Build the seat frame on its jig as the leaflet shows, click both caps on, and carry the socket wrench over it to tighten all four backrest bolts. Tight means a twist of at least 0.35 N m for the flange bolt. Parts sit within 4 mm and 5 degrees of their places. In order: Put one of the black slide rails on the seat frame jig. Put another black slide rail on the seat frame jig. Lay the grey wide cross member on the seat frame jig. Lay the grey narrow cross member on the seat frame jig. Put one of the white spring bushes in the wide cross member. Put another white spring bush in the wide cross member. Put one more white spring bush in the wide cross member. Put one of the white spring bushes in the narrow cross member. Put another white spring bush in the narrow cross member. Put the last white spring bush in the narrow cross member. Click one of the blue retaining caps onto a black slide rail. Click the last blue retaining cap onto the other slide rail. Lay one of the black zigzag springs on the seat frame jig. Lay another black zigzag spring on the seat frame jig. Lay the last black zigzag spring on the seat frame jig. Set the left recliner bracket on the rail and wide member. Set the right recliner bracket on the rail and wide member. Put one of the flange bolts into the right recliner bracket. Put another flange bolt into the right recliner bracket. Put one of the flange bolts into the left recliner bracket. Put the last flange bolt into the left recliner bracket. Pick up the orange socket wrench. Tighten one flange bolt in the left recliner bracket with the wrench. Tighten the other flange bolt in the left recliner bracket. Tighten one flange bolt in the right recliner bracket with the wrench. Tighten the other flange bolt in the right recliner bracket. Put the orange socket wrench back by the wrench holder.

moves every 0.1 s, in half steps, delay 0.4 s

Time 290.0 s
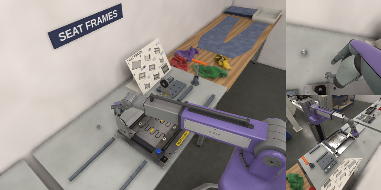C542 R447722444474595483465507593008t515528622i515567623m506536587r492532578l481532570e496671416

R462526477503560510500
R470538475506560511500
R478556476506554511500
R482570480505544509500
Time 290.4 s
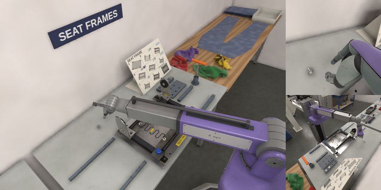C542 R431721444462592493506511599008t515528622i515567623m506536587r492532578l481532570e475671411

R491568487503528505500
R496554493501512502500
R501530497500504500500
hold
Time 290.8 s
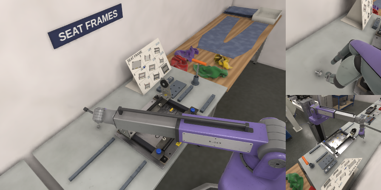C542 R423729440456589512545510589008t515528622i515567623m506536587r492532578l481532570e460680401

hold
hold
R500510509500496500500
R496524518501494502500
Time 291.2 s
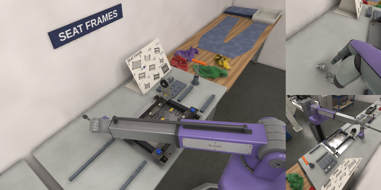C542 R422740439456588519555510583008t515528622i515567623m506536587r492532578l481532570e455690398

R492526518
R492518514
R493508508
R495506507
R497502504
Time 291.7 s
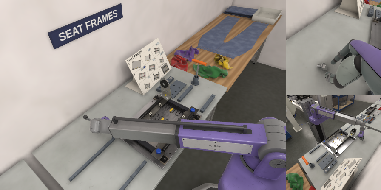C542 R421743440456588518554510584008t515528622i515567623m506536587r492532578l481532570e455693399

hold
hold
hold
hold
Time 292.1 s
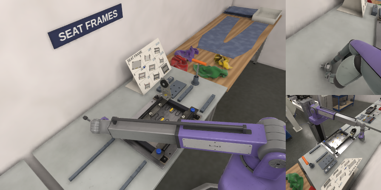C542 R419746442455588518553510584008t515528622i515567623m506536587r492532578l481532570e453696401

Rt500503500i500496499
Rt500505500i501494499
Ri500496499
Rt500505500i500501500
Rt500504500
Rt500499500i500503501
Rt500502499r500499500
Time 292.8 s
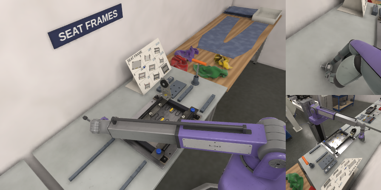C542 R419746443455588518554510584004t515531622i516564622m506536587r492532578l481532570e453696401

Rt501507497i501496499m500499496r500499496l501499497
Rt501509497i501494499m500498496l502499496
Rm500498496r500499496
Rm500498496r500499496l502500496
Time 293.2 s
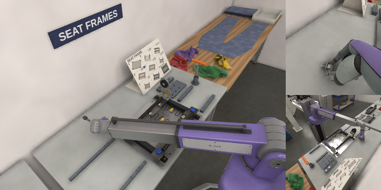C542 R419746443455588518553510584001t515534622i516565622m506536587r492532578l481532570e453696401

Rt500504499i500496499m500499497l501500498
Rt500501500i500499500m500501500r500500499l500500501
Rt500499500i500501500m500501502r500501502
R502498504
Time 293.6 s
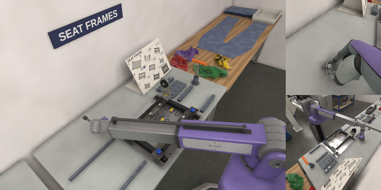C542 R419746443455588518554510584000t515537621i516565622m506535583r492531574l482531567e453696401

R501500506m500500502
hold
hold
hold
